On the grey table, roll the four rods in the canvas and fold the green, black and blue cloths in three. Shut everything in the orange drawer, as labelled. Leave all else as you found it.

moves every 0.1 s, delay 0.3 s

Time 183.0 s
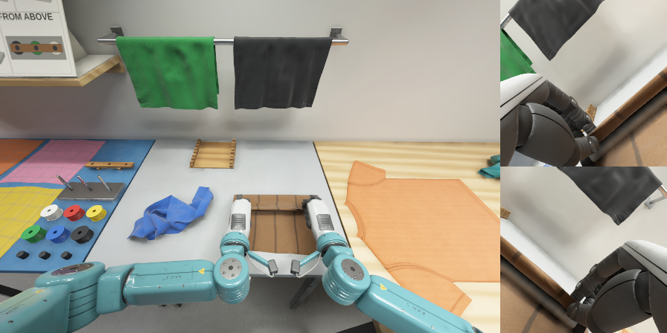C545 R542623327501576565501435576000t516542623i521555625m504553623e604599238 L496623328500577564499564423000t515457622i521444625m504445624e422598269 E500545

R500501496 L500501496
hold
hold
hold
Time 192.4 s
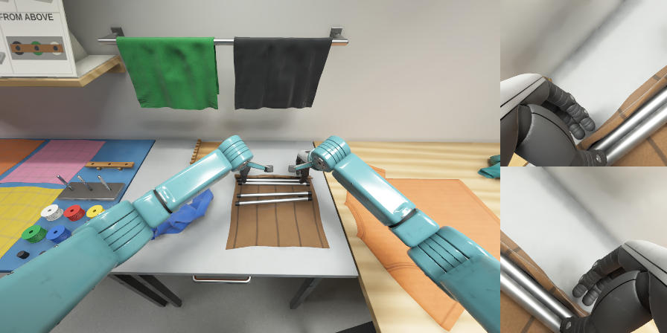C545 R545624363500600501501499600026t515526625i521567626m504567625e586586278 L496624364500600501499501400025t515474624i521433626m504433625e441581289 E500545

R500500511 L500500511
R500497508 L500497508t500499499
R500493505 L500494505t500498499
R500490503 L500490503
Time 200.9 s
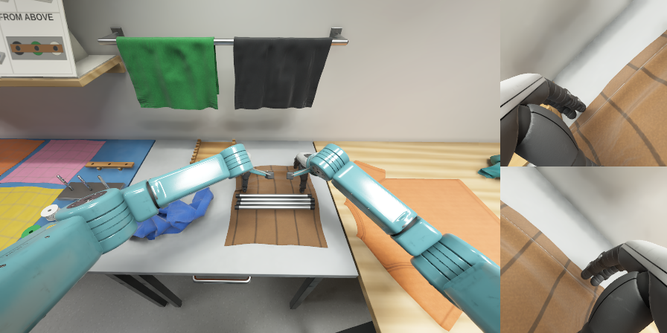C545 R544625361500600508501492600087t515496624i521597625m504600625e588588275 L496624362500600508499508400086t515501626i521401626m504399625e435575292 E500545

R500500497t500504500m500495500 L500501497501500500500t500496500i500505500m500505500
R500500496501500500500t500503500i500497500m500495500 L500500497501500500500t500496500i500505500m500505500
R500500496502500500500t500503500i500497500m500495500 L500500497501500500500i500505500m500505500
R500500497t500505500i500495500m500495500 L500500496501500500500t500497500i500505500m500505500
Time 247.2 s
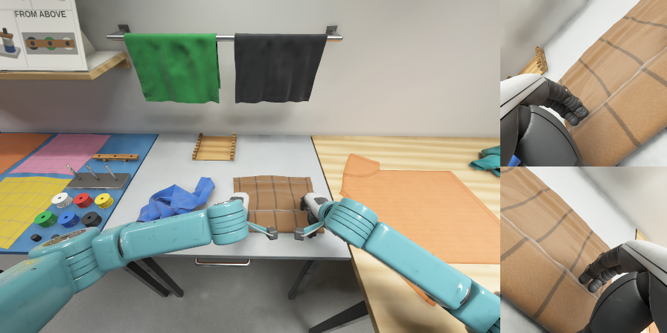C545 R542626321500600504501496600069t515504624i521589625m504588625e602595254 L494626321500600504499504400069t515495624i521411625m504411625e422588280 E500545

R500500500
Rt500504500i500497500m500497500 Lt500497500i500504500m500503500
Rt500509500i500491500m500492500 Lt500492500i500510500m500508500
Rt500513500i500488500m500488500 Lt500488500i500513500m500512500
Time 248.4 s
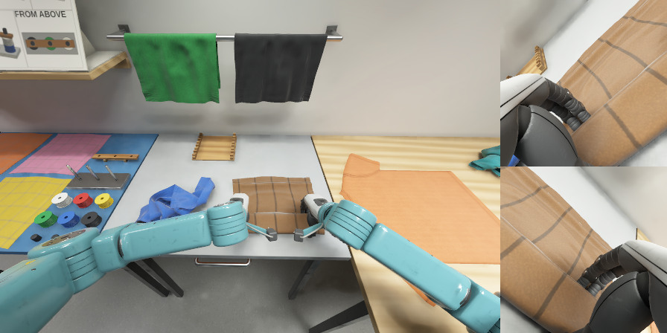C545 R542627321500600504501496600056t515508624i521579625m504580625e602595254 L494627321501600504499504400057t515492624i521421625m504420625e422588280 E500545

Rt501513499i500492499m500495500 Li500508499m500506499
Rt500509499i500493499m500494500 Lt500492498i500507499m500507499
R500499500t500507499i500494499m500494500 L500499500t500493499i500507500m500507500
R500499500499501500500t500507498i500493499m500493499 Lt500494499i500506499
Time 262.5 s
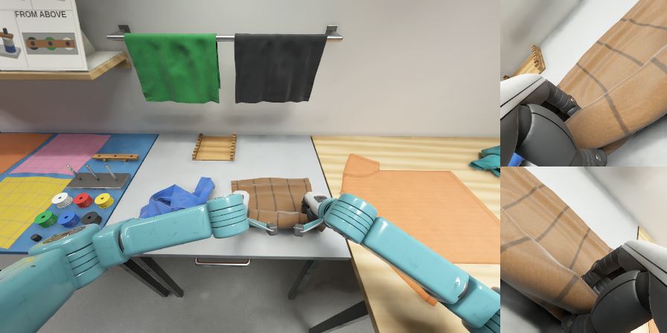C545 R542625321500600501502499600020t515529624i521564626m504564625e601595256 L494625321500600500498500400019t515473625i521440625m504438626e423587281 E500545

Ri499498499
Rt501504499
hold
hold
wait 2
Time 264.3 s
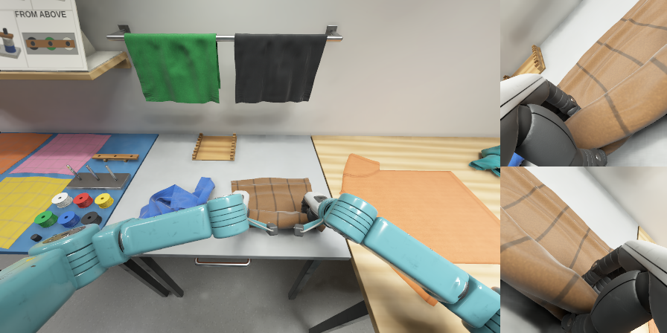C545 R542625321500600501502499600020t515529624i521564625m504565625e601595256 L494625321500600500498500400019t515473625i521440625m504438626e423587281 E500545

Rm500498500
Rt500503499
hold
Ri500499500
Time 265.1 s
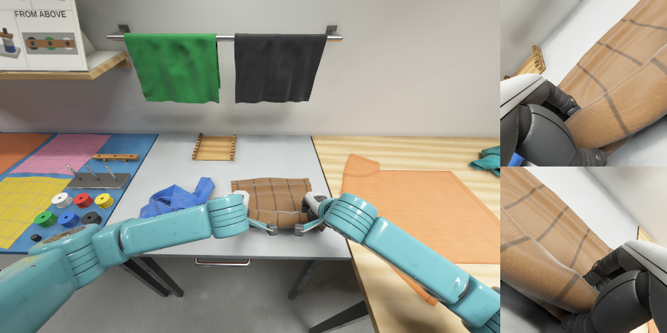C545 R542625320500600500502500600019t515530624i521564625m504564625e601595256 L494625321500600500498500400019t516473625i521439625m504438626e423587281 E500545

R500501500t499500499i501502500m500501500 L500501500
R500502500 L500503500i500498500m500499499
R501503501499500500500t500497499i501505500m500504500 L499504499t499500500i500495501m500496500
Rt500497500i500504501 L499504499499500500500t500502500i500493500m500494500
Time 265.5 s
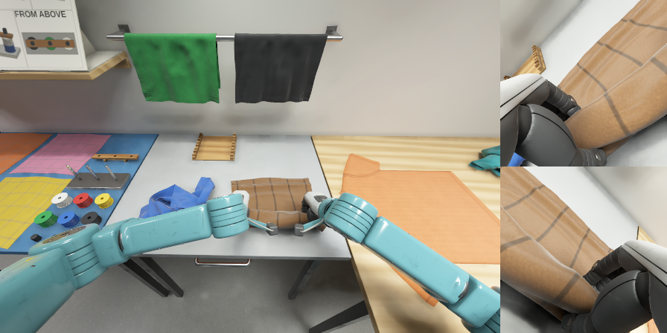C545 R542625320500600500502500600019t515530624i521564625m504564625e601595256 L494625321500600500498500400019t516472625i521440625m504438626e423587281 E500545

Rt500495500i500505501m500505500 Lt500501500
R500501500t500495500i500502500 Lt500504500i500494500m501494500
R500501500499500500500t500495501i500503500m500503500 Lt500502500i500496500m500497500
L500501501t500505500i500496500m500496500
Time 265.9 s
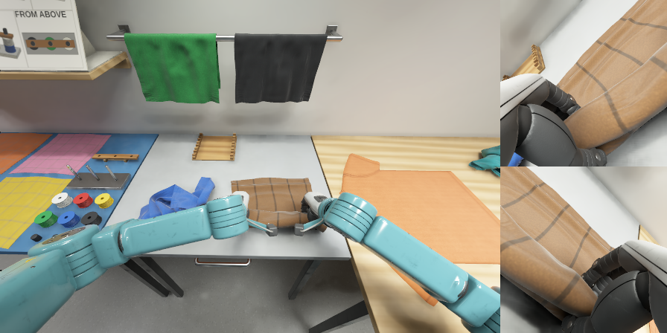C545 R542626321500600499502501600026t515527623i522568625m504568625e601595256 L494626321500600500498500400024t515473625i521435626m504435625e422588281 E500545

Rt500497501i500503500m500503500 L500501501499499500500t500503500m500498500
Lt500504500i500497500m500497500
Rt501498500i500502500m500503500
Rt501497500i499502500 Lt500503500i500497500m500496500
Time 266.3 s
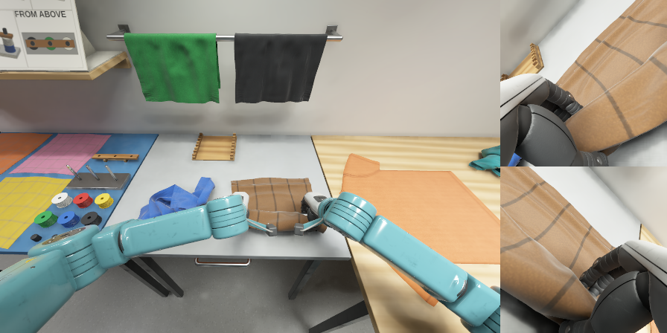C545 R542626320500600499502501600035t515522624i522572626m504572625e601595256 L494626321500600499498499400032t515477625i521429625m504429625e422588281 E500545

R500501500i499502500m500502500
Rt500497500i500503500m500503500 L500501500t500504500i500497500m500496500
R500501500499500500500 Lt500503500m500498500
Rt500496500i500504500m500503500 Lt500504500i500496500m500497500
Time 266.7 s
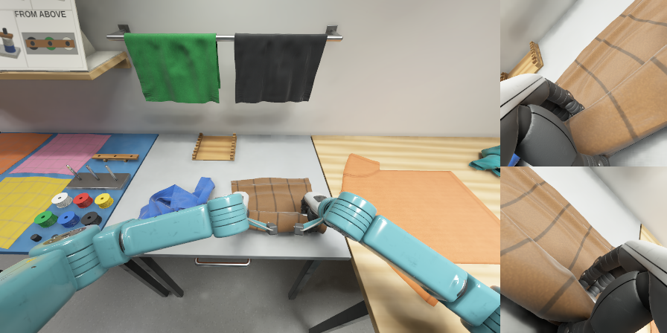C545 R542626321500600499502501600040t515519625i521574626m504575625e601595256 L494626321500600498499498400039t515480625i521426625m504426626e423588281 E500545

Rt500497500 L500500501499500500500i500498500
R500500501t500496500i500504500m500503500 Lt500504500i500496500m500496500
R500501501i500502500 L500500500
R500501500t500496500i500504500m500504500 L500501499t500504500i500495500m500496500
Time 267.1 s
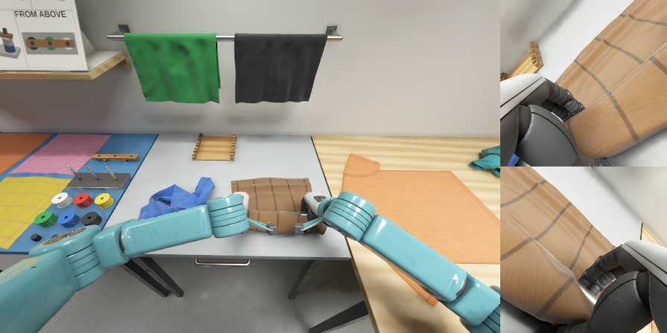C545 R542626320500600498502502600046t515516625i521578626m504578626e601595256 L494627321500600499499499400047t515484625i521423625m504422626e423588281 E500545

Li500497500
R500500499
hold
hold
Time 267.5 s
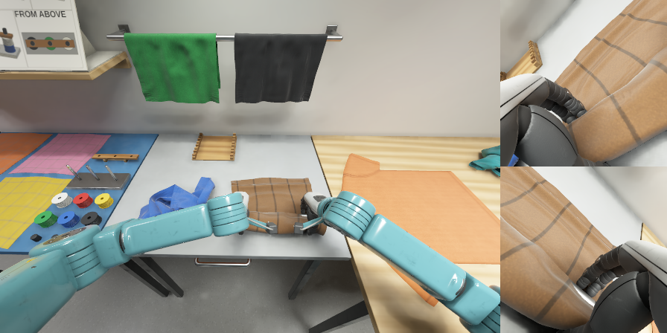C545 R542627321500600498502502600054t515512625i521581626m504581626e601595256 L494627321500600498499498400055t515488625i521418625m504418626e423588281 E500545

Rt500497500i500503500m500503500 Lt500503500i500497500m500497500
R500500499 L500500499
R500500498t500496500i500503500m500503500 L500500498t500504500i500497500m500497500
R500500498t500497500i500503500m500503500 L500500498t500504500i500497500m500497500
R500500498t500496500i500504500m500504500 L500500498t500504500i500496500m500496500
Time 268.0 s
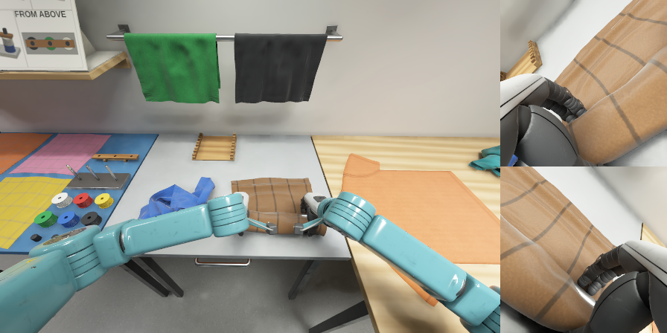C545 R542627320500600498502502600061t515509625i521585626m504585626e601595256 L494627321500600498499498400061t515491625i521415625m504415626e423588281 E500545

R500500498t500496500m500504500 L500500498501500500500t500504500i500496500m500496500
R500499498t500496500i500504500m500504500 L500499498t501504500i500496500m500496500
R500498498501500500500t500496500m500503500 L500498499t501504500i500497500m500497500
R500495499 L500495499
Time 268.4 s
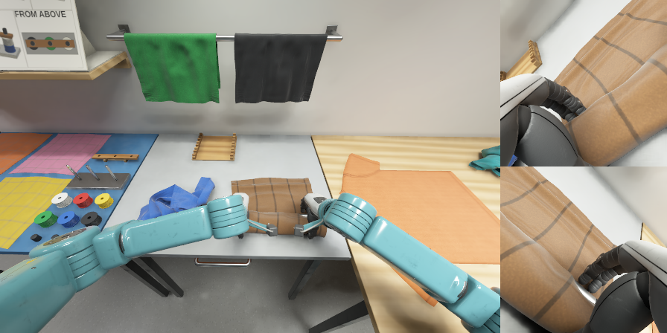C545 R542627320500600498502502600069t515505625i521589626m504589625e601595255 L494627320500600498499498400069t515495625i521411625m504411626e423588280 E500545

R500491500 L500491499
R500488500 L500488500501501500500
R500487500501500500500 L500487501
R500487500 L500487500
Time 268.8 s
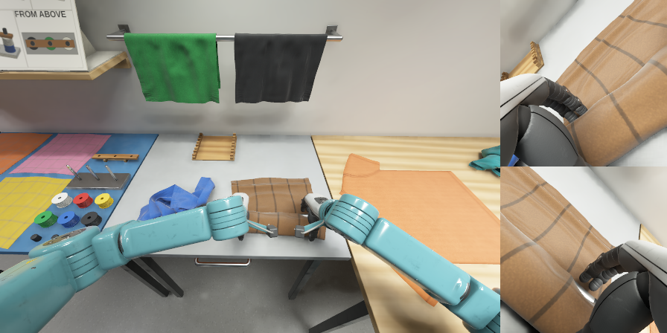C545 R542625319500600499502501600076t515501625i521592626m504592625e601595255 L494625320500600499499499400077t515499625i521408626m504408626e422588280 E500545

R500487501 L500487500
R500487500 L500487500501500500500
R500487500501500500500 L500487500
R500488500 L500488500
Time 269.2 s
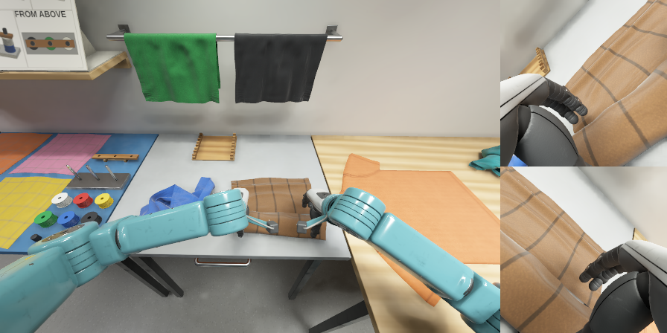C545 R542619319500600500502500600077t515500625i521592626m504592625e601594257 L494620320500600500498500400077t515500625i521407626m504408626e423587282 E500545

hold
L500498500
hold
R500500500
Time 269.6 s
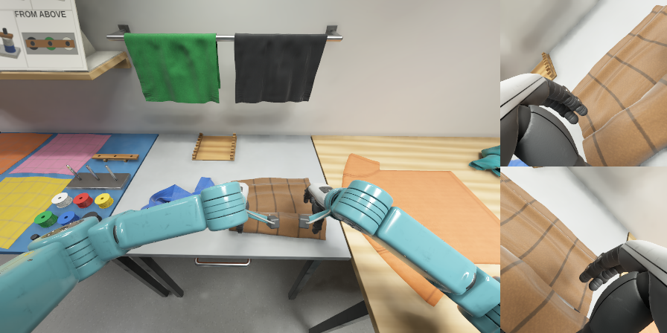C545 R542614319500600501502499600077t515500625i521592626m504592625e601593259 L494614320500600501498501400077t515500625i521407626m504408626e423585283 E500545

R500501499t500499500i500502500m500502500 L500502499t500501500i500499500m500498500
R499505495 L500506496
R499510491 L500510492500499500500e499503497
R500511490499499500500 L501511490
R500511491 L501511490
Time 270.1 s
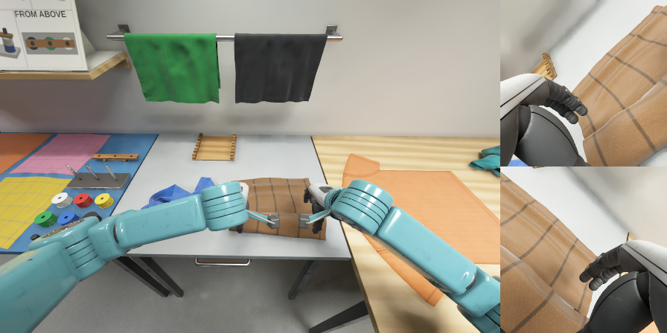C545 R542615319500600501502499600078t515500625i521593626m504593626e601593259 L494615319500600500498500400078t515500625i521407626m504407626e423585283 E500545

R500510492 L500510492
R500509493 L500509494
R500508496 L500508496
R500507499 L500507498
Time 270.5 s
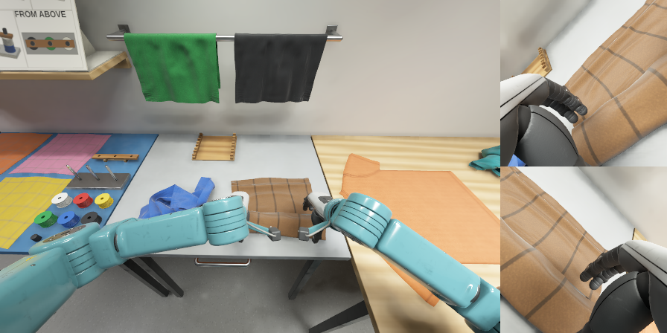C545 R542619315500600500501500600080t515499625i521594626m504594625e602594255 L494619315500600501499501400079t515501625i521407626m504406626e423587281 E500545

R500506499 L499506499
R500505500 L499505500
R500503502 L500503503
R500501505 L500502505
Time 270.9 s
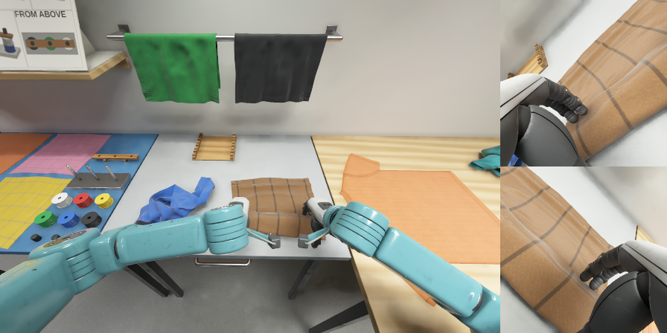C545 R542623313500600500501500600080t515499625i521594626m504594625e603595253 L494623314500600501499501400079t515501625i521407626m504406626e422589280 E500545

R500500506 L500501505
R500501506m501500500 L500501505
R500501505 L500500506m501501500
R500500505 L500500506m500501500
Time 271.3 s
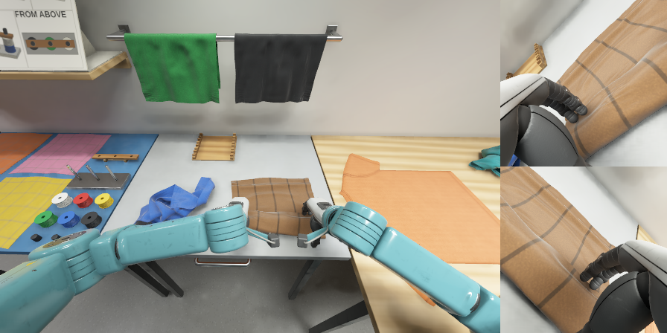C545 R542624315500600500501500600080t515499625i521594626m504594625e602595253 L494624315500600501499501400080t515501625i521407626m504406625e422589280 E500545

R500500505 L501500505
R500500505 L500500505
R500500506 L500500506
R500501506 L500500506
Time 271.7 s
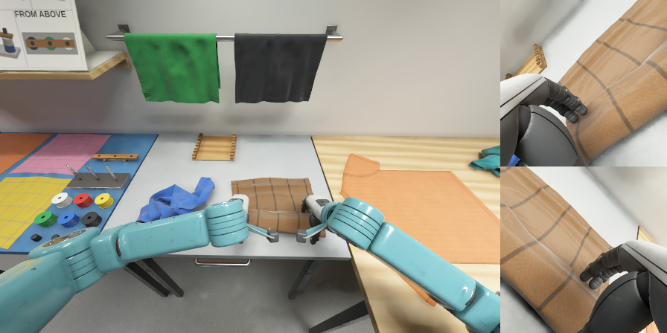C545 R542624317500600500501500600080t515499625i521594626m505594625e602595254 L494624318500600500499500400079t515501625i521407626m504406625e422588280 E500545

R500501505 L500501505
R500501504e501497504 L500501504
hold
L500500501
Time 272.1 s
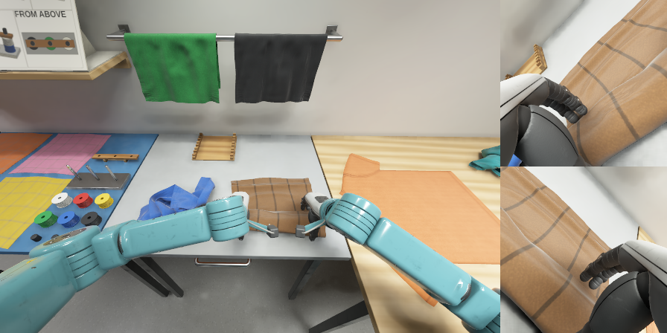C545 R542624319500600500501500600080t515499625i521594626m505594625e601595255 L494624320500600500499500400079t515501625i521407626m504406625e423588280 E500545

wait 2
R501496500t501503500i500498500m500496500 L500496500t500497500i500503500m500504500
R501493500t501508500i500492500m500491500 L500493499t500492500i500509500m500509500
R500491500t500511500i500490500m500488500 L500491499t500490500i500511500m500512500
R500491500t500510500i500490500m499488500 L500492499499500500500t500490500i500511500m500512500e500494505
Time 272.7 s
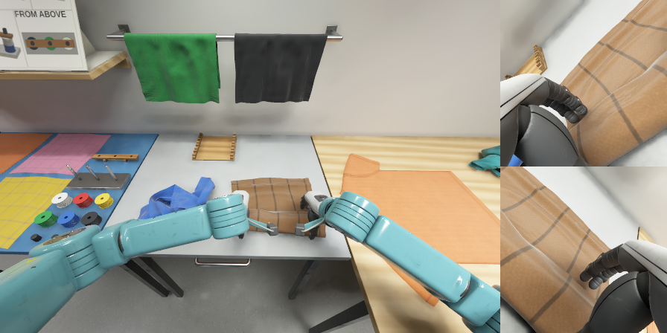C545 R542624320500600500501500600080t515499625i521594626m505594625e601594256 L494624321500600500499500400079t515501625i521407626m504406625e423588281 E500545

R500492500t500510500i500490500m499488500 L500492499t500490500i500512500m500512500
R500492499t500509500i500489500m500488500 L500492499t500491500i500512500m500512500
R500495497501501500500t500509500i500488500m500488500 L500494497t500491500i500512500m500513500
R500498495t500509500i500487500 L500497495t500490500m500506500
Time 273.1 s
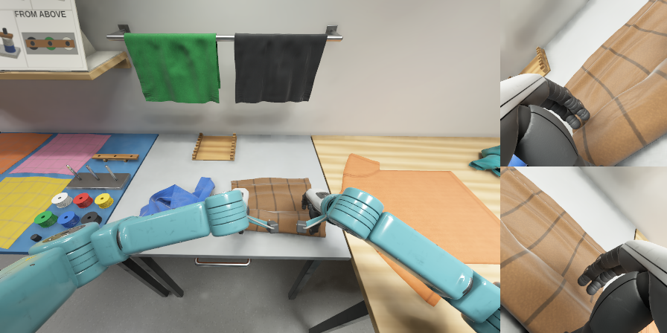C545 R542621320500600500501500600059t515509625i521584626m504582625e601593257 L494621320500600500499500400058t516491625i521418626m504418626e423586282 E500545

R500500493t500510500i500493500m500494500 L500500494t500490500i500506500m500506500
R500500493t500501499i500497499m500499499 L500501494501500500500t500499499i500502499m500502499
R500500493t500504499i500495499m500496499 L500500493t500496499i500506499m500505499
R500500493t500502500i500498500m500498500 L500500493t499495500i500502500m500501500
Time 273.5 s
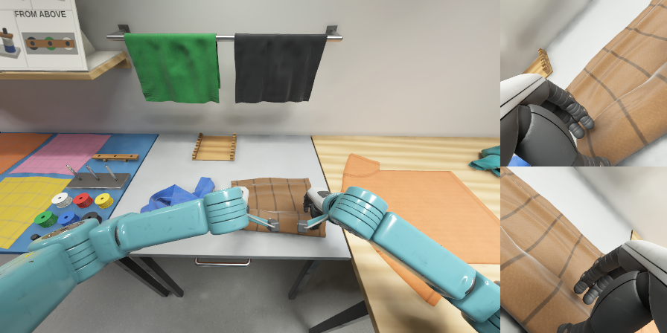C545 R542619319500600501502499600034t515520625i521570626m504568626e602593257 L494618319500600500499500400033t516480625i521432626m504432626e423586283 E500545

R500501494t500504500 L500500493t500496500i500501500
R500501494t500504500 L500501493t500492498i500504499m500502499
R500500493501500500500t500504499i500497499m500499499 L500501493t500499500i499500500m501500500
R500500493t500501500i500499500m500501500 L500501493i500499500m500499500
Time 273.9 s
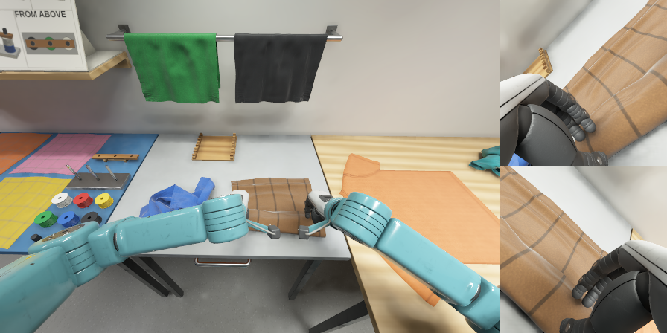C545 R542618316500600501502499600024t515525624i521564625m504564625e602594256 L494618316500600501499501400023t515474624i521437625m504436625e423587282 E500545

R500501493t500501500m500501500 L500500494t500502501i500497501m500499501
R500501494i500501500 L500500494501500500500
R500502495i500501500 L500502495
R500503497 L500503497
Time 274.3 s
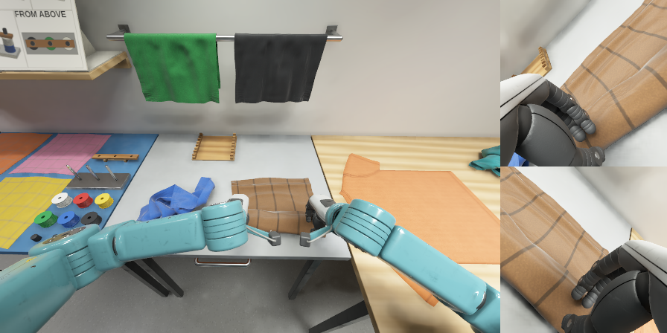C545 R542619313500600502502498600019t515529624i521563625m504564625e603594254 L494619313500600501499501400019t515470624i521437625m504436625e423588281 E500545

R500504499 L500505499
R500505500 L500506500
R500506500 L500506500
R500506500 L500505500
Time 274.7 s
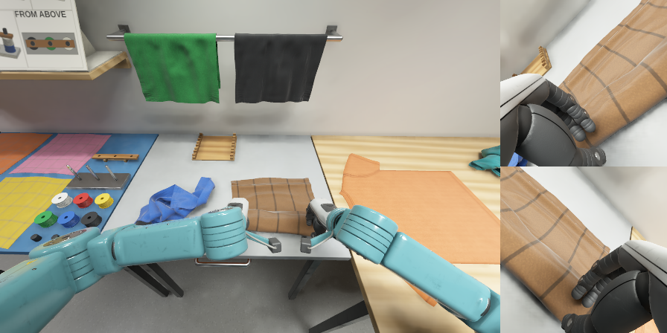C545 R542619311500600502502498600020t515529624i521564625m504565625e604594252 L494619311500600502499502400021t515471624i521436626m504436626e422589280 E500545

R500505500 L500505500
R500505500 L500505500
R500505501 L500505502
R500503503 L500503503
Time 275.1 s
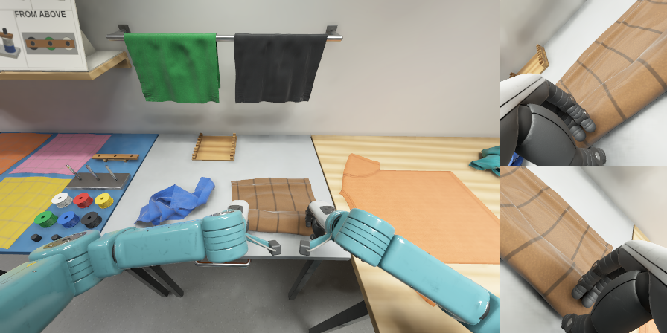C545 R542622311500600502502498600020t515529624i521564625m504565625e604595251 L494622311500600502499502400021t515471624i521436626m504436626e422589279 E500545

R499501505 L499502505
R500500507 L500500506
R500500507 L500500507
R500500507 L500500507
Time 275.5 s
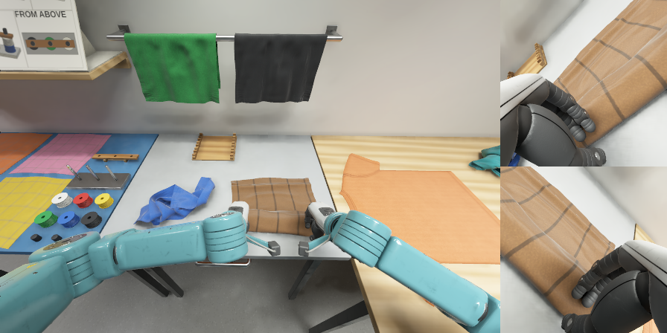C545 R542624311500600502502498600020t515529624i521564625m504565625e604595251 L494624312500600502499502400020t515471624i521436626m504436626e422590279 E500545

R500500507 L500500507
R500500507 L500501507
R500500507 L500501507
R500500506 L500500506m500499500e500496504
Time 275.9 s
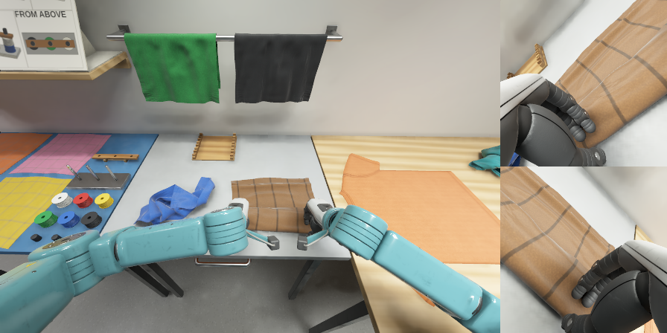C545 R542624314500600502502498600020t515529624i521564625m504565625e603595252 L494624315500600502499502400020t515471624i521436625m504436626e422589279 E500545

R500500506 L500500506
R500500507 L500501507m500498500
R500500507 L500500507m500499500
R500500507 L500500507
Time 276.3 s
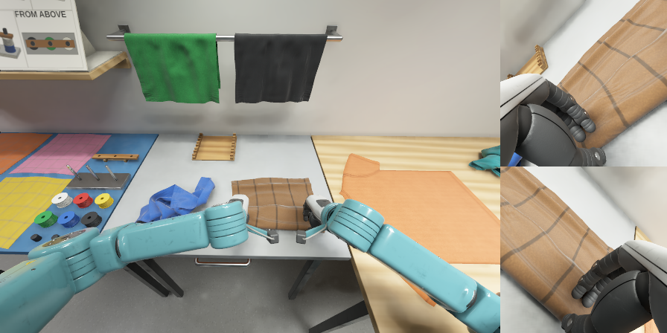C545 R542624317500600502502498600020t515529624i521564625m504565625e602595254 L494624318500600502499502400020t515471624i521436625m504437625e422588280 E500545

R501501507 L500500507
R500501506 L500500507
R500500506 L500501507
R500500507 L500500506
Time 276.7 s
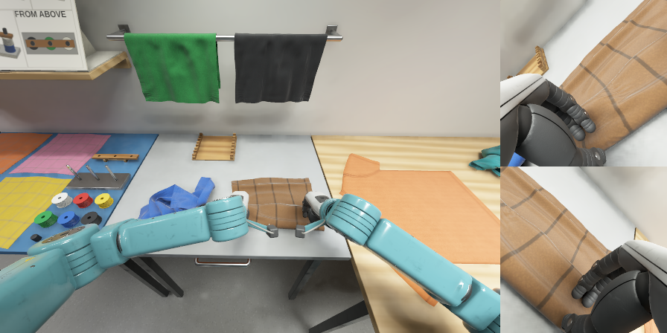C545 R542624320500600502502498600020t515529624i521564625m504565625e601595255 L494624320500600502499502400021t515471624i521436625m504435625e422587281 E500545

R500500507 L500500506
R500500507 L501500507m500501500
R500500507 L501500507
R500500506 L500500506
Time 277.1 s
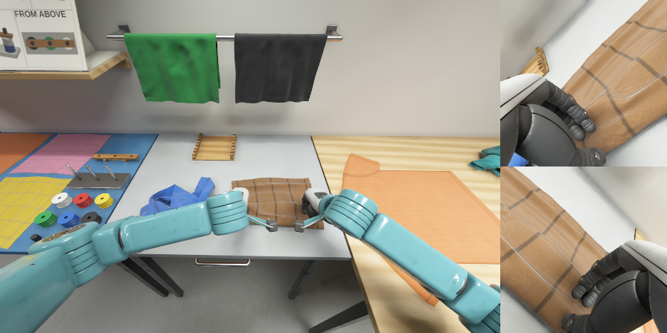C545 R542624323500600502502498600020t515529624i521564625m504565625e600594257 L494624323500600502499502400021t515471624i521436625m504435625e423587282 E500545

R500500504e502497503 L500500504
hold
hold
hold
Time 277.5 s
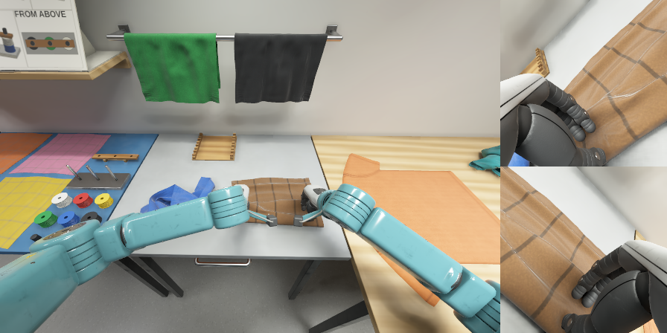C545 R542624326500600502502498600020t515529624i521564625m504565625e599594258 L494624326500600501499501400020t515471624i521436625m504436625e423586282 E500545

hold
R500496500 L500496501
R500492502500499500500t499500501 L500491502
R500491505 L500490505
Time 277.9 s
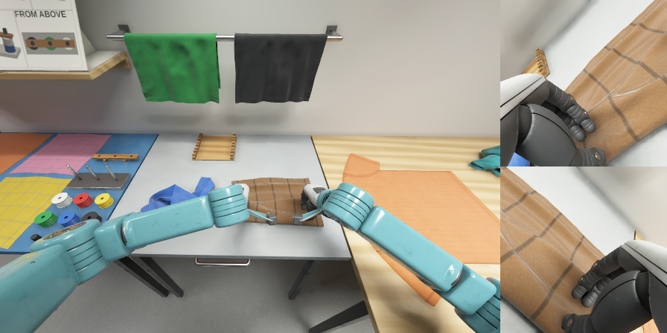C545 R542624326500600502502498600020t515529624i521564625m504565625e600594259 L494624327500600502499502400020t515471624i521436625m504436625e423586282 E500545

R500492509 L500493509
R500496516 L500496516
R500499520t500500499 L500499520
R500501519 L500501519e502493506
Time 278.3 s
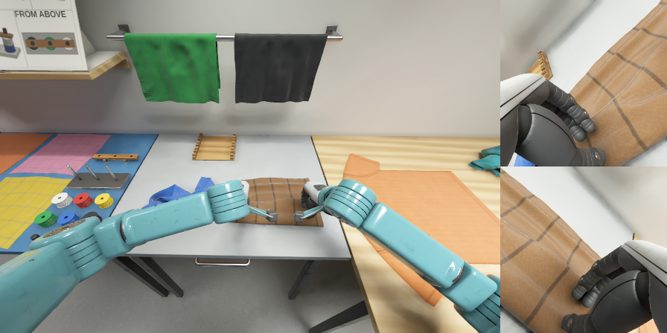C545 R542621327500600502501498600020t515529625i521564625m504565625e600593260 L494621328500600502499502400020t515471624i521436625m504436625e423585283 E500545

R500503515 L500503515
R500505509 L500505509
R500506504 L500507504
R500507502 L500508502
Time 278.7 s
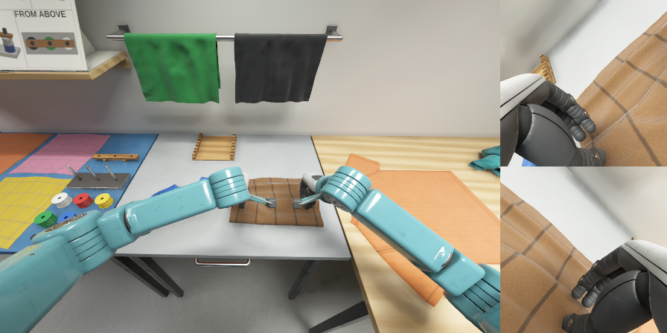C545 R542620334500600501501499600020t515530624i521564625m504565625e597592264 L494620335500600501499501400020t515471624i521436625m504436625e425582286 E500545

R500507501 L500507501
R500505497 L500504497
R500502493 L500502493
R500500491 L499502490
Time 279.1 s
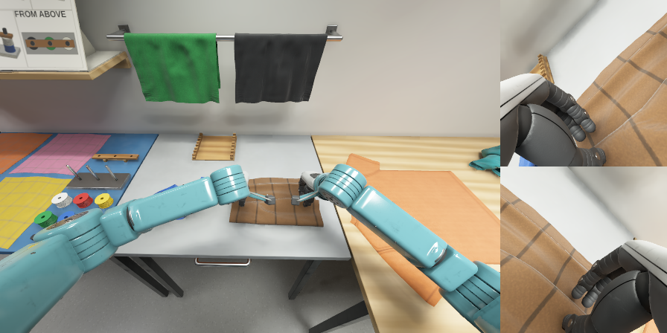C545 R542623337500600502501498600020t515529624i521564625m504565625e596592265 L494623338500600502499502400020t515471624i521436625m504436625e426583286 E500545

R500501491 L499502490
R500501491t501499501 L500502491
R500501490 L500501491
R500501490 L499501491
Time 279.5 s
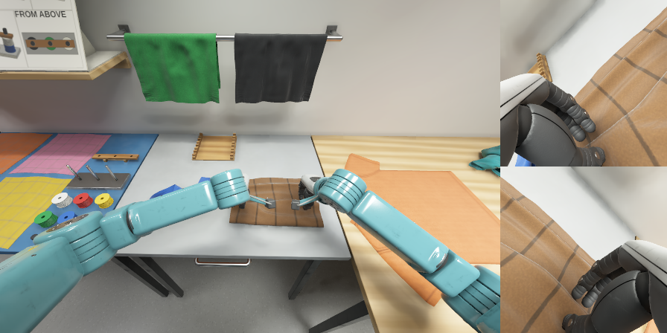C545 R542624335500600502501498600020t515530624i521564625m504565625e597593263 L494623336500600502499502400019t515470624i521436625m504436625e425584285 E500545

R500501491 L500500491
R500500491 L500500491
R500500491 L500500490
R500500491 L500501491
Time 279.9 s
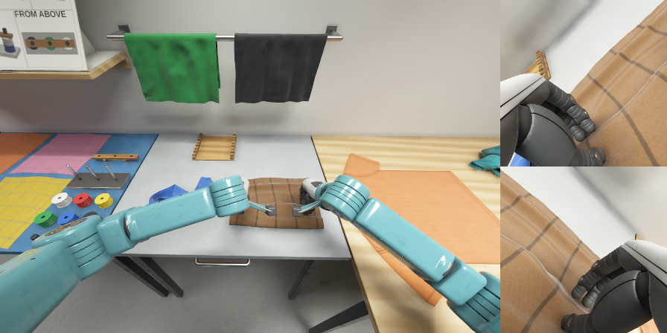C545 R542624331500600502501498600020t515529625i521564625m504565625e598593261 L494624331500600502499502400020t515470624i521436625m504436625e424585284 E500545

R500501491t499500499 L500501491m500499500
R500501491 L500500491
R500501491 L500501490
R500501491 L500501490t499502501
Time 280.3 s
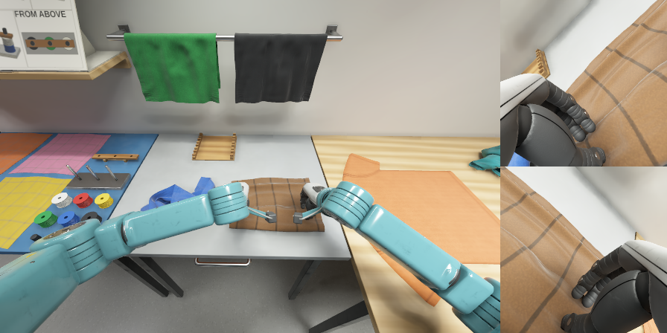C545 R542624327500600502501498600020t516529625i521564625m504565625e599594259 L494624328500600502499502400020t515470624i521436625m504436625e423586282 E500545

R500502491t500500501 L500502491e498499500
R500501491t500499501i500499500 L500502491e498499500
R500501491t501504500i500496499m500498500 L500501491e499501498
R500501491t501510497i500492498m500496499 L500501491e499503497
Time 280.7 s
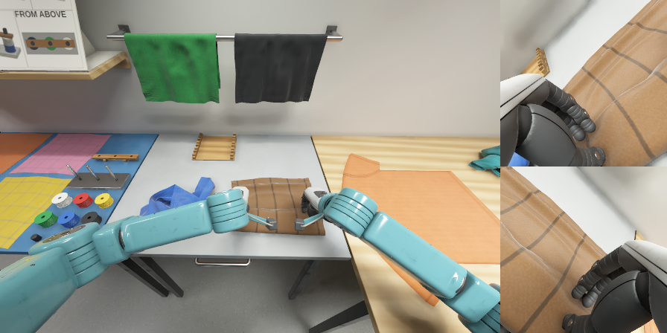C545 R542624323500600502501498600020t515530624i521564625m504565625e601594256 L494624324500600502499502400020t515471624i521436625m504435625e423587281 E500545

R500501491t501507498i500494498 L499501492t501500500
R500501492t500503499i500498500m500498500 L499502491
R500500492t500498501i500501501m500500501e504498498 L500502492
R500500492t500497501i500502501m500501501 L500502492500501501500t500502500
